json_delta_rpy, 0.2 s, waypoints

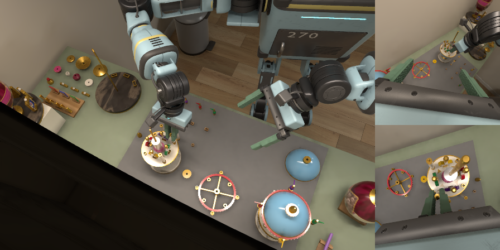R 459 -441 189, 32 -11 -94, -33 -94 -1, 11. L 477 -208 367, 26 -72 -64, -94 -34 0, 110. Base. Camera 791 -258 1051, -39 -14 -91, -14 99 -9

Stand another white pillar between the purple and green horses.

{"right": {"position": {"x": 0.1, "y": 0.0, "z": -2.7}, "rotation": {"roll": -0.3, "pitch": -0.2, "yaw": 0.0}, "grip": 0.19}, "left": {"position": {"x": -0.1, "y": -0.5, "z": -0.6}, "rotation": {"roll": -0.2, "pitch": -0.2, "yaw": 0.2}}, "base": {"forward": -0.2, "left": 0.1, "turn_left": 0.0}}
